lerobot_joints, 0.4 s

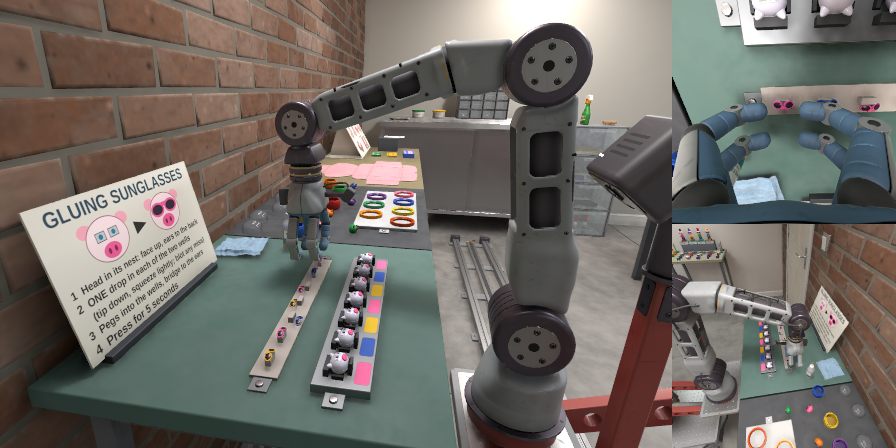R joints 5 1 109 -1 74 -95, 693 -40 24, -6 0 -100, 1 100 0, 31, tips 18 -24 131, 18 23 131, -18 23 130, -18 -23 130. Torso joints 60. Camera 522 652 332, 17 -93 -32, -98 -18 1
{"j1.pos": 5.5, "j2.pos": 0.9, "j3.pos": 108.7, "j4.pos": -0.5, "j5.pos": 73.6, "j6.pos": -94.9, "grip.pos": 24, "thumb_x.pos": 18.4, "thumb_y.pos": -23.7, "thumb_z.pos": 130.5, "index_x.pos": 18.4, "index_y.pos": 23.0, "index_z.pos": 130.9, "middle_x.pos": -18.4, "middle_y.pos": 23.3, "middle_z.pos": 130.5, "ring_x.pos": -18.4, "ring_y.pos": -23.4, "ring_z.pos": 130.4, "t1.pos": 60.2}

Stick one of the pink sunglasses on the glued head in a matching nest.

{"j1.pos": 5.6, "j2.pos": 1.2, "j3.pos": 108.9, "j4.pos": -0.4, "j5.pos": 73.4, "j6.pos": -94.8, "grip.pos": 24, "thumb_x.pos": 18.4, "thumb_y.pos": -23.3, "thumb_z.pos": 130.9, "index_x.pos": 18.4, "index_y.pos": 23.2, "index_z.pos": 131.0, "middle_x.pos": -18.4, "middle_y.pos": 23.4, "middle_z.pos": 130.3, "ring_x.pos": -18.4, "ring_y.pos": -23.5, "ring_z.pos": 130.2, "t1.pos": 60.2}
